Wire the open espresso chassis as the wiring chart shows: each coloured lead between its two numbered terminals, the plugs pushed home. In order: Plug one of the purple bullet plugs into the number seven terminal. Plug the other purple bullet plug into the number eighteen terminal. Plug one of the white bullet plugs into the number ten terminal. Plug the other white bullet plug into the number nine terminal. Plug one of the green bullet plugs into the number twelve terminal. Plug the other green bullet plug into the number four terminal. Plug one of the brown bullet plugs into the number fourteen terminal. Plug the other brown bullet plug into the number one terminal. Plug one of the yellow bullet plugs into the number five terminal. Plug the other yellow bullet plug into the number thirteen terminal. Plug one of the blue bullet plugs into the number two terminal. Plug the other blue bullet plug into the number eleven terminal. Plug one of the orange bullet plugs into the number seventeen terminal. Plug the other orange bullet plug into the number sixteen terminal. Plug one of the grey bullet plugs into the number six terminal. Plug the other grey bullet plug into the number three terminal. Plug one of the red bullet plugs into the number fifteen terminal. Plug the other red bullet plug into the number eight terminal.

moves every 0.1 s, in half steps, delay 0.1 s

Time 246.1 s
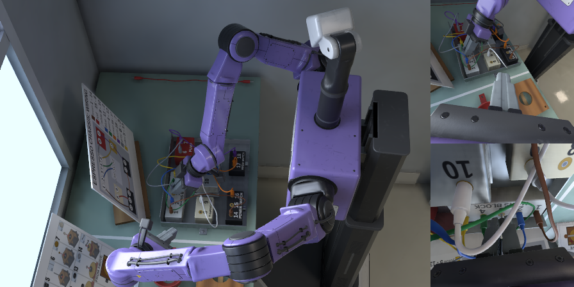C556 R456891464446584495509500400009e508780515 L461849407546557568582500443000e508776359

R500526500500500500500e485524507
R500522500e486522510
hold
hold
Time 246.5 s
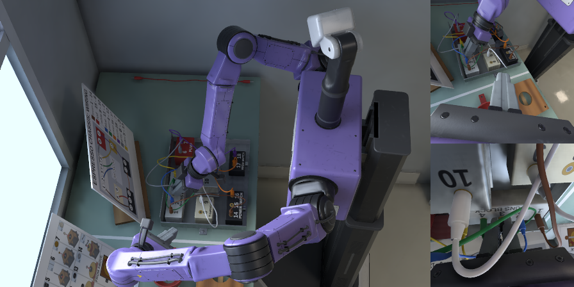C556 R456894464445583495509500400009e507782515 L462849407546557568582500443000e508776359

hold
hold
R500506500
R500500500500500500510
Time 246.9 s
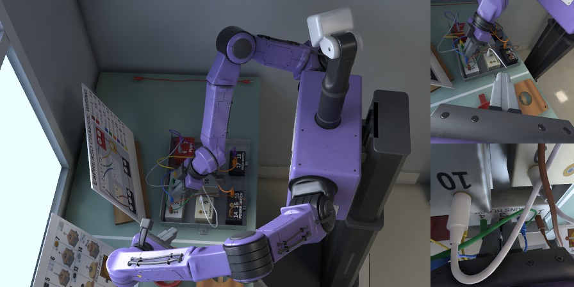C556 R456894464445583495509500400009e506783516 L462849407546557568582500443000e508776359

hold
hold
hold
R502496501
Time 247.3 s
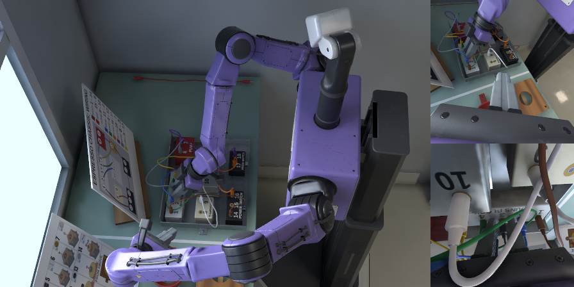C556 R456894464445583495509500400019e506783516 L461849407546557568582500443000e508776359

R507488500
R515472503
R528444510
R541416519500502500500
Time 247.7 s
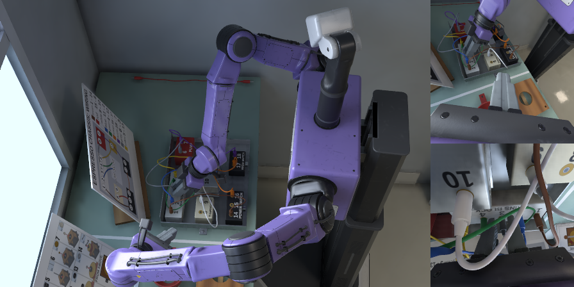C556 R457892464445583495509500400019e507781516 L461849407546557568582500443000e508776359

R545392537500510497500
R544382553501522496500e572412553
R532392562500540490500e566428552
R518412564498556482510
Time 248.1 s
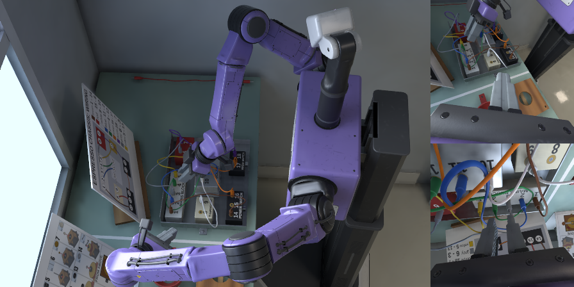C556 R464876470446584498503500400019e515769522 L461849407546557568582500443000e508776359

R506432565497566476500
R497448564495572472500
R490458564491574471500e505498528
R485466563488574472500e496506529
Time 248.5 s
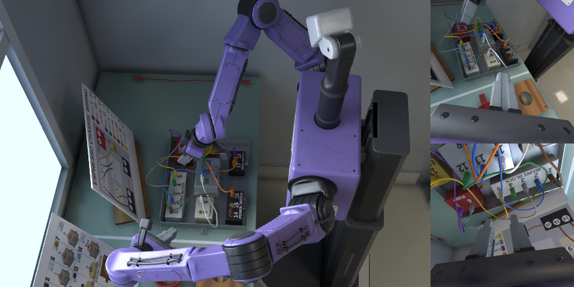C556 R465866479455589511474499403029e522763528 L461849407546557568582500443000e508776359

R481474565485574472500e493510531
R478480565483574476500e491514530
R475484563482574477500e490516532
R472488564479574481500e489518534
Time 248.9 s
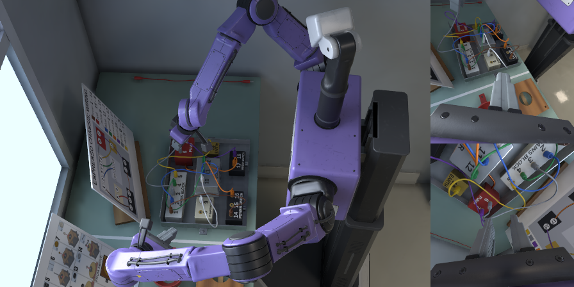C556 R462861489475595518439499421029e522764532 L461849407546557568582500443000e508776359

R471490565478572482500e489518536
R470494567477572484500e490520542
R467496567475572487500
R467498567474572489500
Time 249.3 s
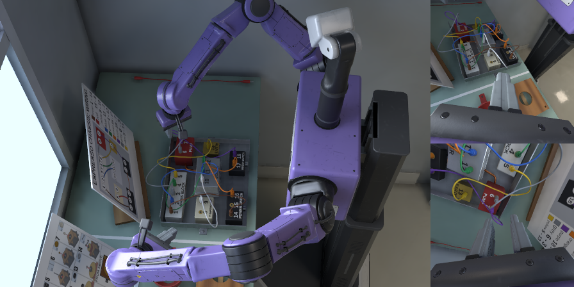C556 R457859500493599513411500455029e520766538 L461849407546557568582500443000e508776359

R466502569471572492500
R465504571472572495500
R465506573471572499500e506522558
R464508575470572501500
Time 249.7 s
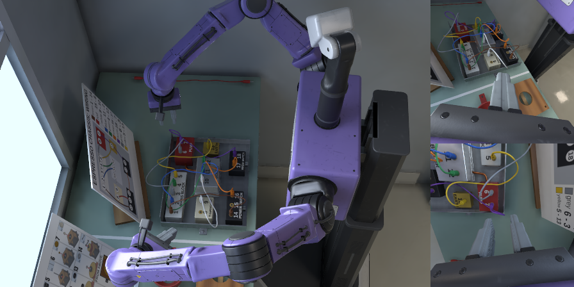C556 R452859510500600499400500492029e520769545 L461849407546557568582500443000e508776359

R464510575470572504500
R465510578471572506500
R465512578473572510500
R466514579474572513500e528514554
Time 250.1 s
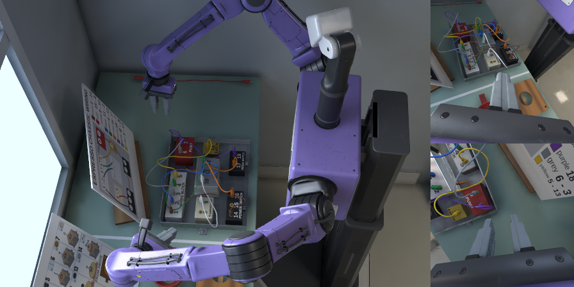C556 R446861522495599484405500531029e521772554 L461849407546557568582500443000e508776359

R468516580475572514500e531512553
R468518583476572517500e531512549
R470520584477572518500
R471522583479572522500e526492518
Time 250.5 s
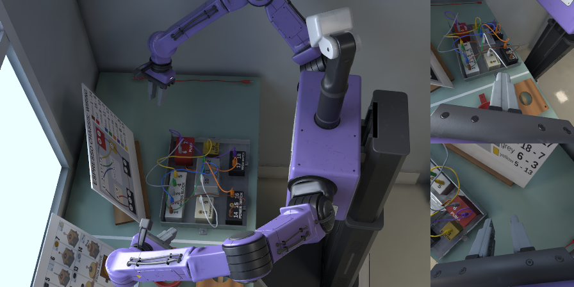C556 R441863533482595476421500561029e526774562 L461849407546557568582500443000e508776359

R472524585483572525500e519482501
R475526588484572526500e512476486
R477528592489572526500e504480483
R478530594490572528500e497484480
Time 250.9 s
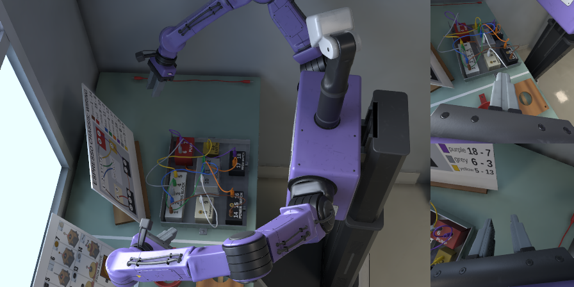C556 R437867547459588478454501589029e529773564 L461849407546557568582500443000e508776359

R481532597494572530500e491492479
R484536599496574529500
R490542601499574529500
R495546601502574528500
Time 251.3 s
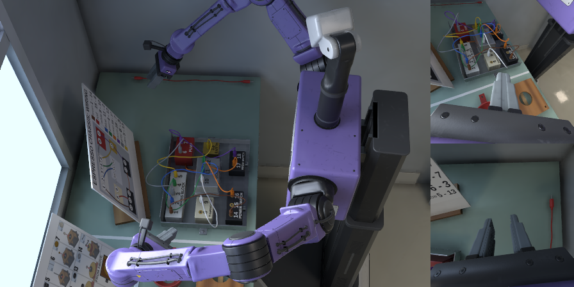C556 R433872562440580494491501600029e528771561 L461849407546557568582500443000e508776359

R500552605504572530500
R504554606508568527500e460540498
R510552593508558523500
R513544572507544517500
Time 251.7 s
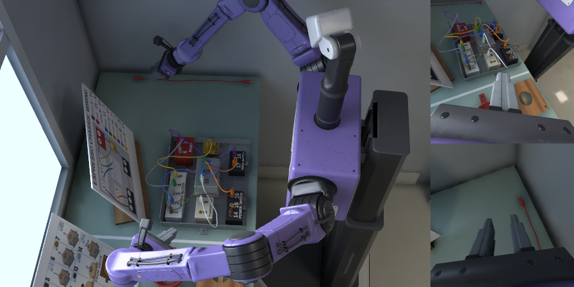C556 R433880578432570520529501596029e523775559 L461849407546557568582500443000e508777359

R511528544505528511500
R507514522504514505500
hold
hold
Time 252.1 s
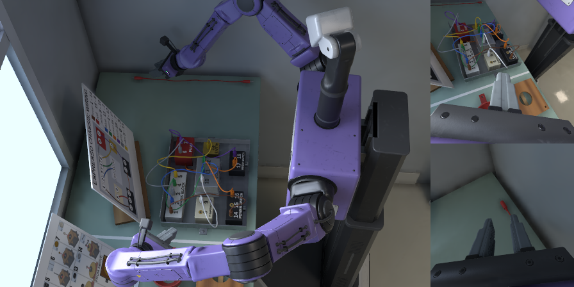C556 R434885585432565532543501590029e520780561 L461849408546557568582500443000e508776359

R500502500
hold
R496502502
R478512511502498504500
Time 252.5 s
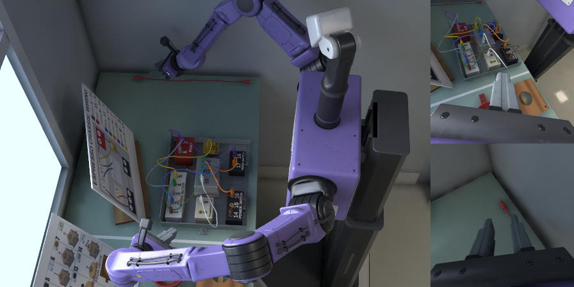C556 R434885586432565533544500590029e519780560 L461849407546557568582500443000e508776359

R455526522504498508500
R426552536509494519500
R405570548512490528500e469634544
R411582550514490532500e471652541
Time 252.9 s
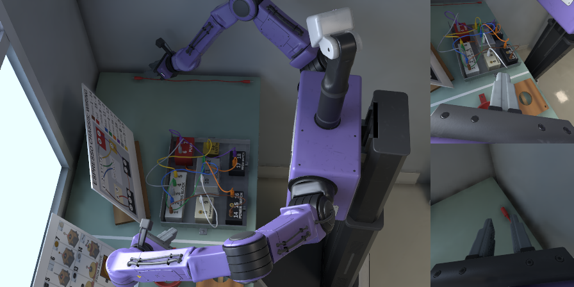C556 R429888588429562533542500591029e517786562 L461849407546557568583500444000e508776359

R430580544513492531500e480648532
R456566528510494524500e491616520
R478550517e498582513
R491530506e500548507
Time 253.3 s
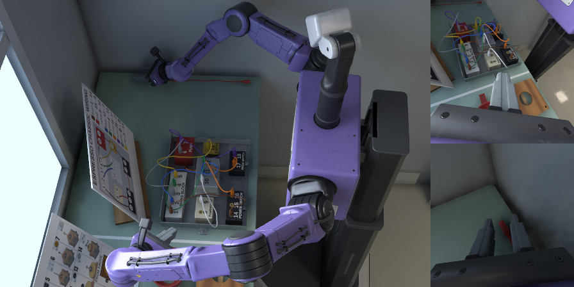C556 R416901595419548533538500592029e513808568 L461849408546557568583500444000e508776359

R499516502500500503471e503524507
hold
hold
hold
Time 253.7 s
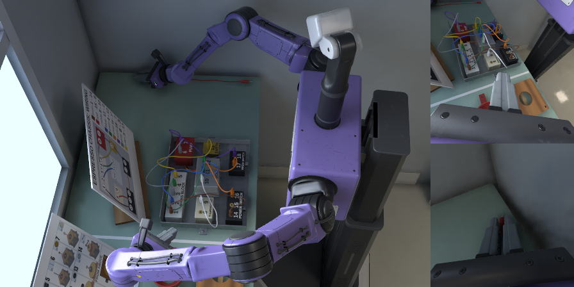C556 R415904595418545534538500593011e513814569 L461849407546557568582500443000e508776359

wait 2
R503490495
R508476489500500500500
R523452467
R539434444
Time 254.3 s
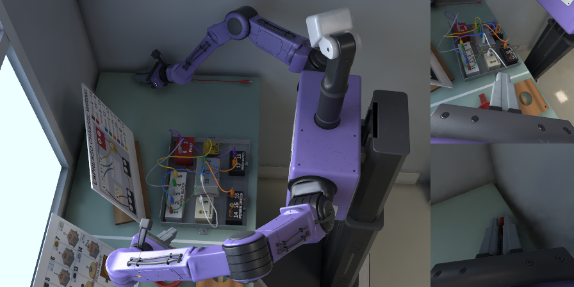C556 R416903595418546534538500593010e513812569 L461849407546557568582500443000e508777359

R557422415e518392488
R570420393
R578422376
R582428369
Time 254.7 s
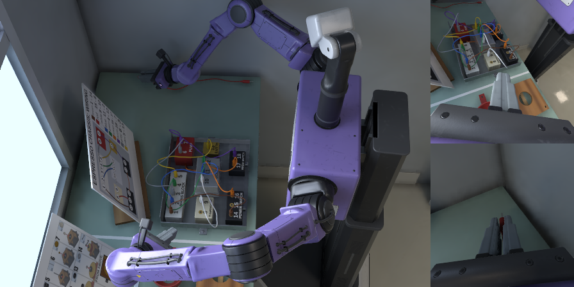C556 R421894586417545533538500593010e516798568 L461849407546557568582500443000e508776359

R586432365e514404449
R585436362500500497500e513410440
R586438360496500488500e520408436
R585440359492500480500e531408439
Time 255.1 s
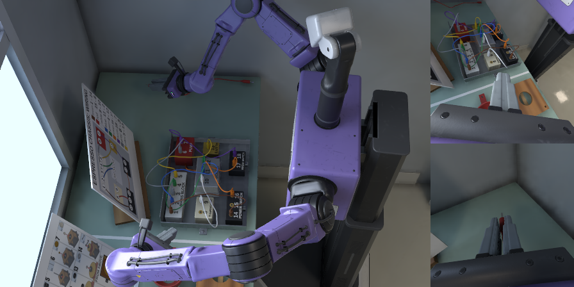C556 R435881563417545533538501593010e518783562 L461849407546557568582500443000e508776359

R586442357489496470500e546408442
R587444356486492464500
R587448356487490459500
R586450357484488457500
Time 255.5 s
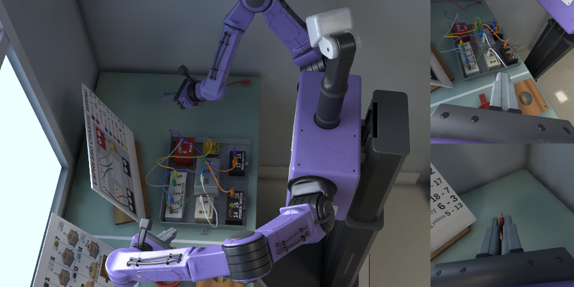C556 R448872542423557530537500593011e524769553 L461849407546557568582500443000e508776359

R581456364485488455500
R574460371485486455500
R570464376485486455500
R569468375485486452500
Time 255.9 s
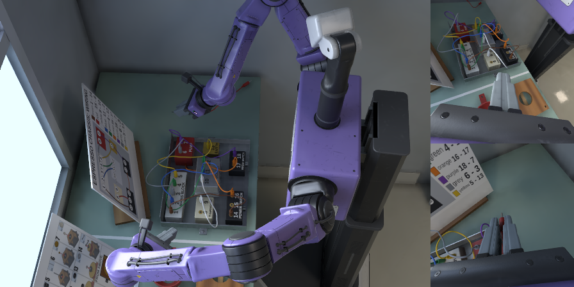C556 R461865521437574522532499595011e534759546 L461849407546557568582500443000e508776359

R573470365484486447500
R579472353484484440500
R584476342481484433500
R586484336481484426500
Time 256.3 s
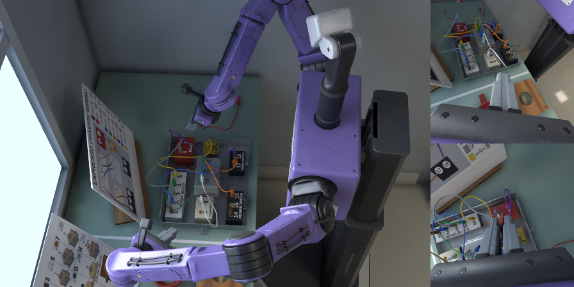C556 R472860502457589512525499597011e536757545 L461849407546557568582500443000e508776359

R587494334481488423500
R586506336480490420500
R583524341480494420500
R579542350482496421500
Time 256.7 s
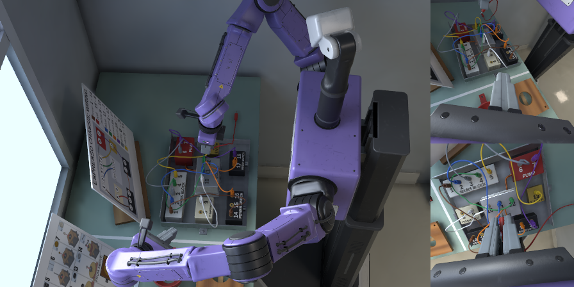C556 R485859477493600503518499598011e524764540 L461849407546557568582500443000e508776359

R572572367485498424500
R563600386485500431500e408628418
R549618420489502450500
R535622451
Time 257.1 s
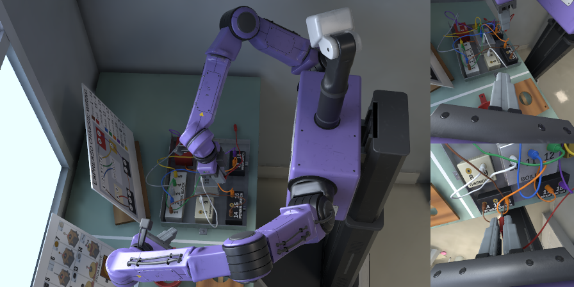C556 R496868456533594496516499599011e508780528 L461849407546557568582500443000e508776359

R521604478
R512578494498500496500
R504548505
R500526510
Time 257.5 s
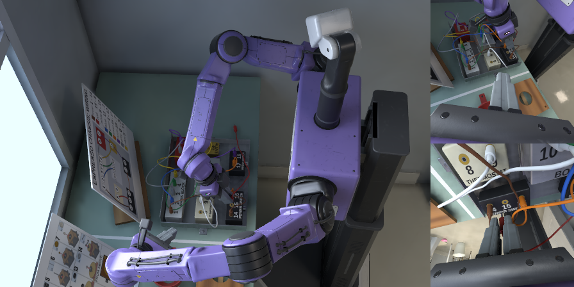C556 R500884450545589492517500599011e502793522 L461849407546557568582500443000e508777359

R498512513
R500506514
R499502512
hold
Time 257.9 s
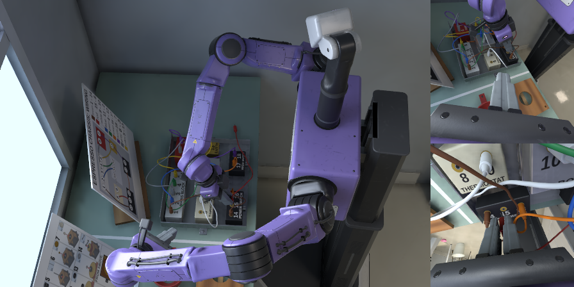C556 R500888452545589492516500599011e501794523 L461849407546557568582500443000e508777359

hold
hold
hold
hold
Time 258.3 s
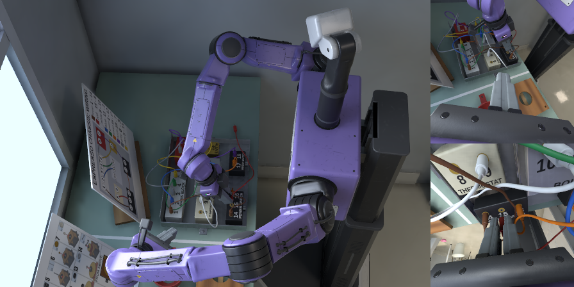C556 R500888453545589492516500599011e501794523 L461849407546557568582500443000e508777359

hold
hold
hold
hold
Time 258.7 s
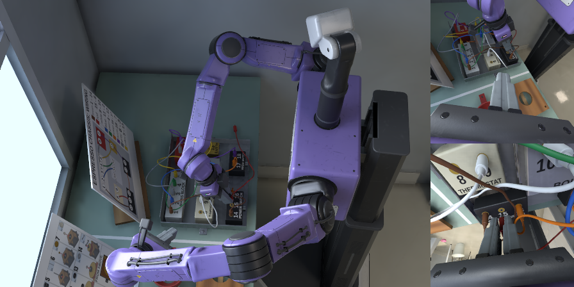C556 R500888453545589492516500599011e501794523 L461849407546557568582500443000e508777359

hold
hold
hold
hold
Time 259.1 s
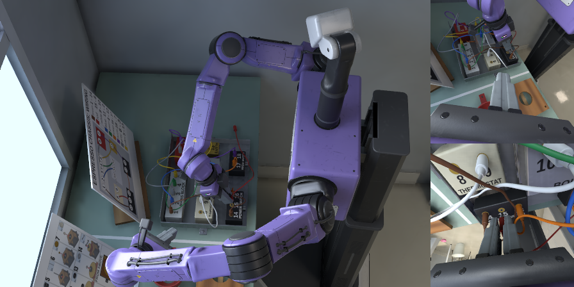C556 R500888453545589492516500599011e501794523 L461849407546557568582500443000e508777359

hold
hold
hold
hold
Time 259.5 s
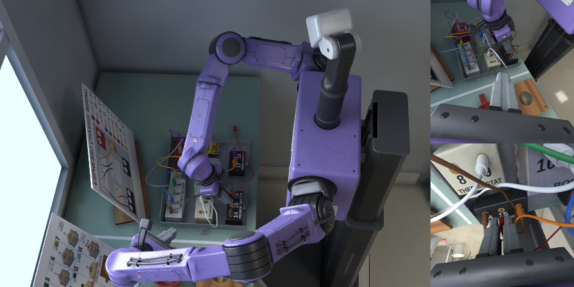C556 R500888453545589492516500599011e501794523 L461849407546557568582500443000e508777359

hold
hold
hold
hold
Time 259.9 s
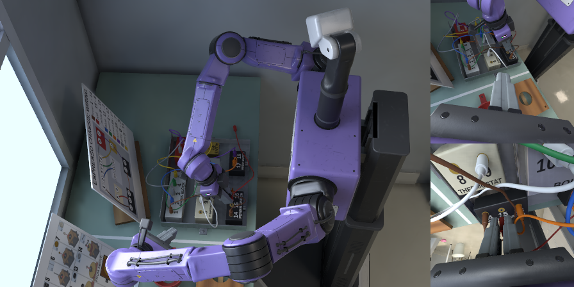C556 R500888453545589492516500599011e501794523 L461849407546557568582500443000e508777359

hold
hold
hold
hold
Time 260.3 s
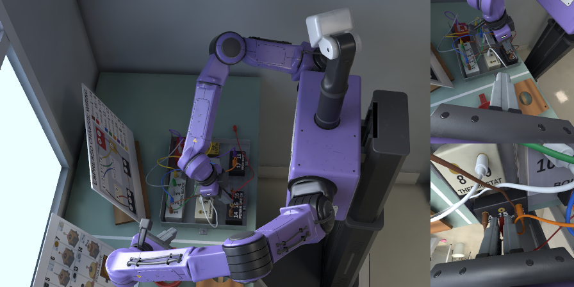C556 R500888453545589492516500599011e501794523 L461849407546557568582500443000e508777359

hold
hold
R502504501
R502510501
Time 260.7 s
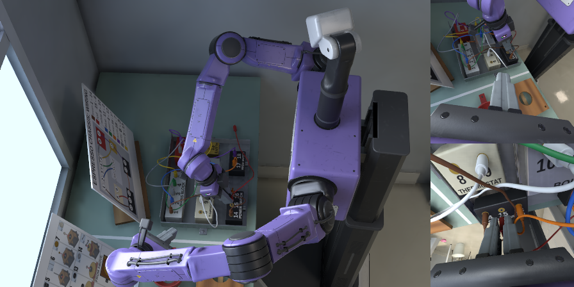C556 R500888453545589492516500599011e501794523 L461849407546557568582500443000e508777359

R503516500
R500520500
R500516500
hold
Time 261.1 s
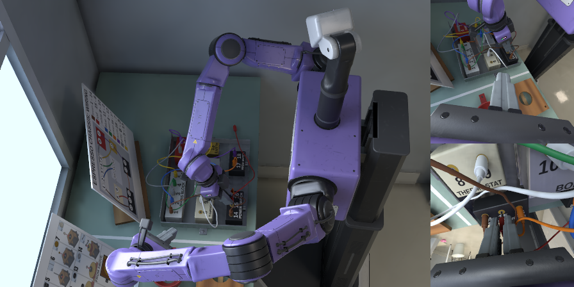C556 R500889453545589492516500599011e501796523 L461849407546557568582500443000e508777359

R499504502500500500500
hold
hold
hold
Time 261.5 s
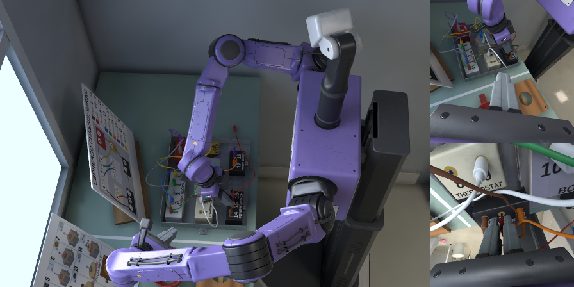C556 R500891453545589492516500599011e500796523 L461849407546557568582500443000e508777359

R499512502
R499520502
R499526502
R500526500
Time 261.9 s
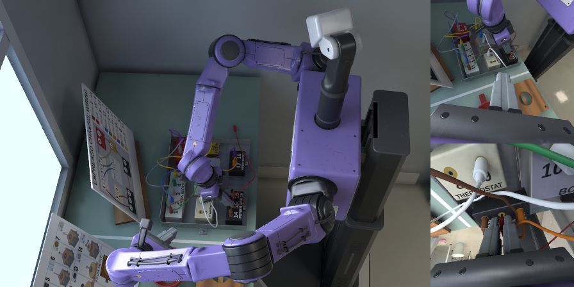C556 R500891453546589492516500599011e500797523 L461849407546557568582500443000e508777359

hold
hold
R500512500
hold
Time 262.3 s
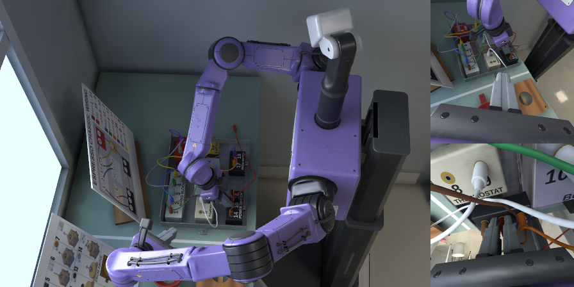C556 R500893453546588492516500599011e500798522 L461849407546557568582500443000e508777359

hold
R500506500500500500500
R500502500500500500510
R500500500500500500509
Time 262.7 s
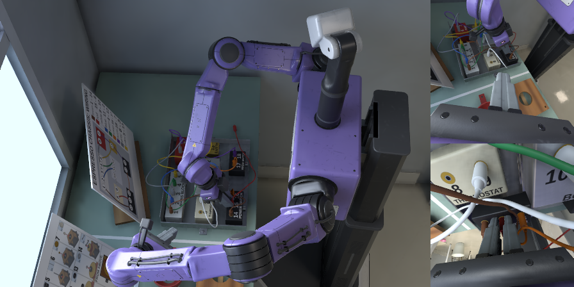C556 R500893453546588492516500599011e500799522 L462849407546557568582500443000e508777359

hold
R502496501
R502496501
R497486500
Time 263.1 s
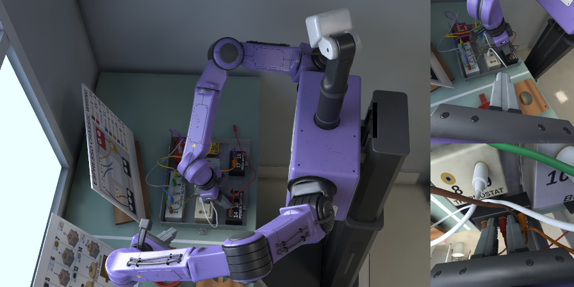C556 R500893453547588492516500599019e500799522 L461849407546557568582500443000e508777359

R492470501
R484436506
R478404511e519444518
R472372519e528428527
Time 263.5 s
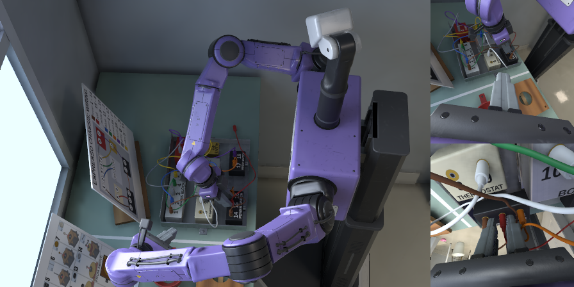C556 R499889453546588492516500599019e500796523 L461849407546557568582500443000e508777359

R468350529e536418533
R464340543
R467340557502502504500
R471356573505508521500
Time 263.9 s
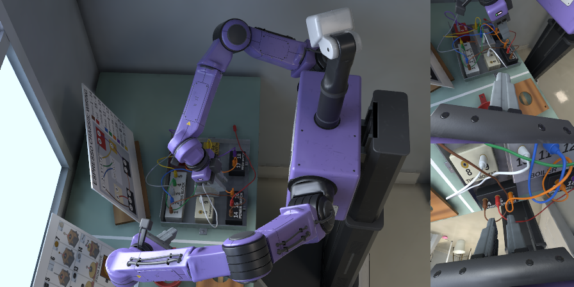C556 R495872456546588492517500599020e505785528 L461849407546557568582500443000e508776359

R478376580510516539500
R487406581513530551500
R495432577518542554500
R500456569521552554500
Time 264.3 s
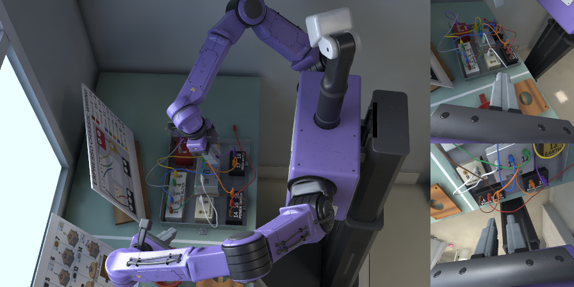C556 R490848468531595492524500597020e517771539 L461849407546557568582500443000e508776359

R504470564523556551500
R506482561527558548500
R510490559529560545500
R515498559533560540500e556462486
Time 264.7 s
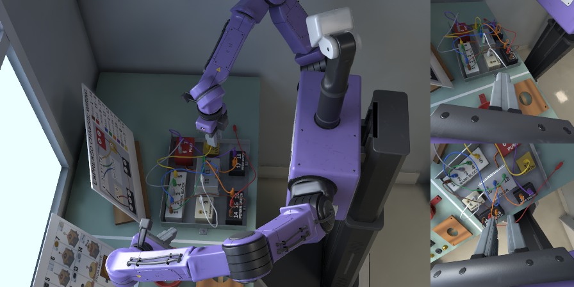C556 R490842478502600499550500586020e532759546 L461849407546557568582500443000e508776359

R517502559535562537500e528480488
R519510560537562534500e505492482
R520516558540564533500e492496470
R525526559542564527500e487494449
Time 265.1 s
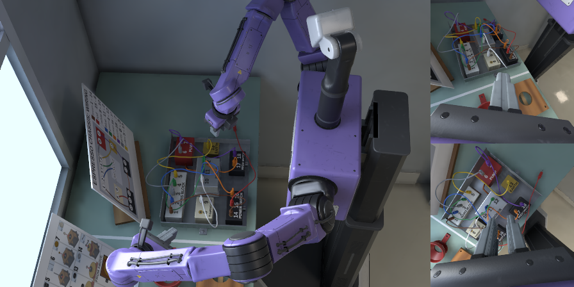C556 R493842488484597520576499565020e539755544 L461849407546557568582500443000e508776359

R530534558543564523500
R536550564543566518500
R544566570540566513500
R551592577529556508500
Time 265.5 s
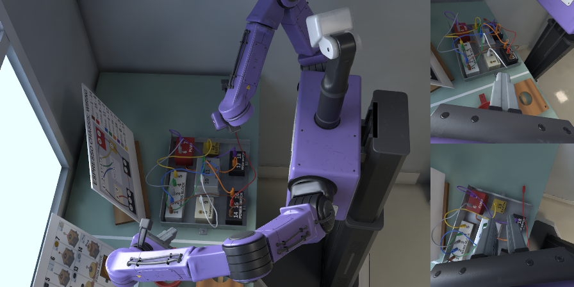C556 R497847497483587546594499535020e537754535 L461849407546557568582500443000e508776359

R557608579517542504500
R552602568
R543582550
R526552528
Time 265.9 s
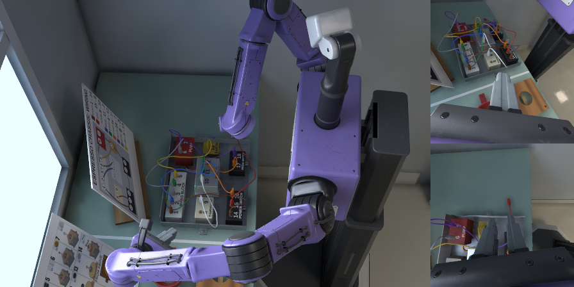C556 R504862509494580560599500510020e530757529 L461849407546557568582500443000e508776359

R514526512500502500500
hold
hold
hold
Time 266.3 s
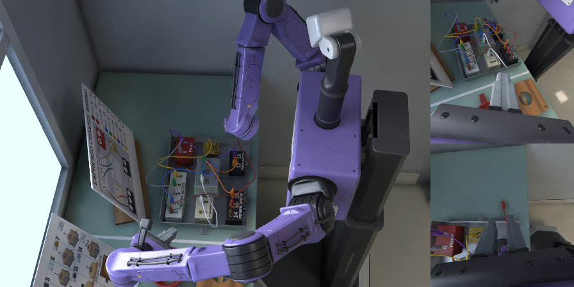C556 R508869512495580560600500508020e527759529 L461849407546557568582500443000e508776359

hold
R498508523
R496522551502500501500
R494556579504500501500e482516512
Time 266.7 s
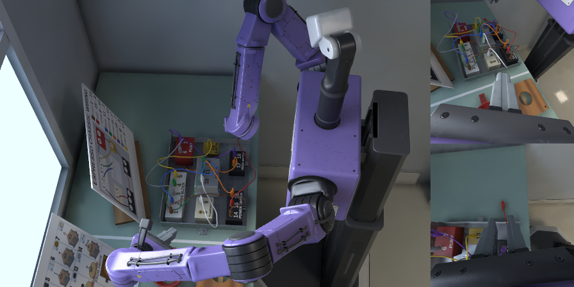C556 R508869513495580560600500508020e526759530 L461849407546557568582500443000e508776359

R492590595504502501500e458536500
R492618592506502499500
R494632579
R497628557504500501500
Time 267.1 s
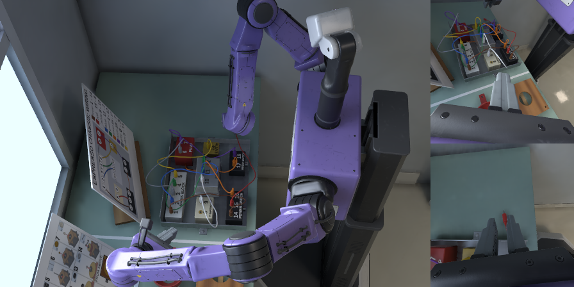C556 R506880525496578562600500507020e521764531 L461849407546557568583500443000e508777359

R498614538
R501588523
R500562510
R500536503
